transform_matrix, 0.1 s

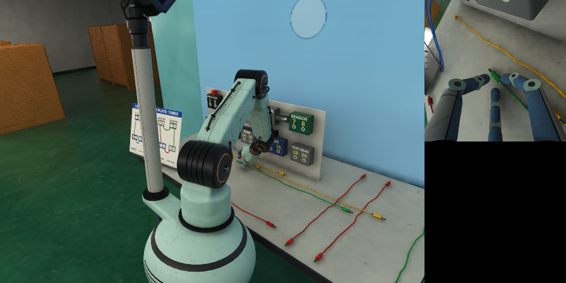R 517 370 31, 15 71 -69, 15 -71 -69, 24, tips 0 -20 147, 17 10 146, -17 10 147. Base. Camera -413 -542 738, 57 71 -41, 76 -65 -7
matrix: 0.977 0.149 0.150 0.517 -0.001 -0.706 0.709 0.370 0.212 -0.693 -0.690 0.031; gripper: 0.024; thumb: 0.000 -0.020 0.147; index: 0.017 0.010 0.146; middle: -0.017 0.010 0.147
base: 0.000 0.000 0.000

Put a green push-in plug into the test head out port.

matrix: 0.977 0.149 0.154 0.520 -0.004 -0.705 0.709 0.383 0.214 -0.693 -0.688 0.018; index: 0.018 0.010 0.147
